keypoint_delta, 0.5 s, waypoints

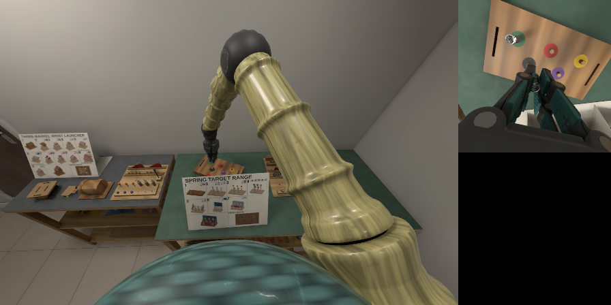R -102 716 655, 1 100 -1, 94 -1 -35, 10. Base. Camera 1665, 0 71 70, 100 0 0

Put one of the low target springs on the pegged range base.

R486559501508500499489500505 B500500500
